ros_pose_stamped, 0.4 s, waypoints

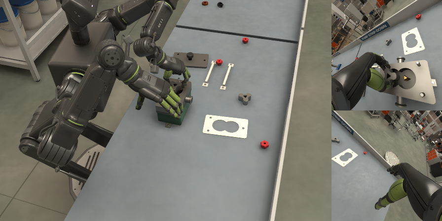R 379 -356 355, 0 0 -100, 100 0 0, 96, tips 15 -12 123, 21 106 124, 4 106 125, -13 107 122, -28 104 102. L 372 -3 128, 0 3 -100, -95 -32 -1, 34, tips 16 -21 124, 24 -70 125, 7 -71 125, -10 -43 56, -22 -41 51. Base. Camera 565 -1064 1092, -16 68 -72, 98 16 -7
right_pose: {position: {x: 0.3788, y: -0.3558, z: 0.3552}, orientation: {x: -0.707, y: -0.707, z: 0.000, w: 0.001}}
right_gripper: {position: 0.0960}
right_thumb: {thumb_x: 0.0149, thumb_y: -0.0120, thumb_z: 0.1231}
right_index: {index_x: 0.0211, index_y: 0.1056, index_z: 0.1242}
right_middle: {middle_x: 0.0039, middle_y: 0.1063, middle_z: 0.1253}
right_ring: {ring_x: -0.0125, ring_y: 0.1067, ring_z: 0.1216}
right_little: {little_x: -0.0281, little_y: 0.1043, little_z: 0.1022}
left_pose: {position: {x: 0.3718, y: -0.0032, z: 0.1285}, orientation: {x: -0.813, y: 0.582, z: 0.005, w: 0.012}}
left_gripper: {position: 0.0343}
left_thumb: {thumb_x: 0.0158, thumb_y: -0.0214, thumb_z: 0.1241}
left_index: {index_x: 0.0241, index_y: -0.0699, index_z: 0.1249}
left_middle: {middle_x: 0.0065, middle_y: -0.0714, middle_z: 0.1252}
left_ring: {ring_x: -0.0103, ring_y: -0.0428, ring_z: 0.0561}
left_little: {little_x: -0.0220, little_y: -0.0415, little_z: 0.0511}
base: {forward: 0.0000, left: 0.0000, turn_left: 0.000}

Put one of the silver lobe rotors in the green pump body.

right_pose: {position: {x: 0.3787, y: -0.3559, z: 0.3552}, orientation: {x: -0.707, y: -0.707, z: 0.001, w: 0.001}}
left_pose: {position: {x: 0.3715, y: -0.0033, z: 0.1188}, orientation: {x: -0.813, y: 0.582, z: 0.005, w: 0.012}}
left_gripper: {position: 0.0194}
left_thumb: {thumb_x: 0.0164, thumb_y: -0.0431, thumb_z: 0.1191}
left_index: {index_x: 0.0225, index_y: -0.0599, index_z: 0.1223}
left_middle: {middle_x: 0.0063, middle_y: -0.0612, middle_z: 0.1220}
left_ring: {ring_x: -0.0107, ring_y: -0.0423, ring_z: 0.0557}
left_little: {little_x: -0.0214, little_y: -0.0409, little_z: 0.0517}
base: {forward: 0.0000, left: 0.0003, turn_left: 0.000}
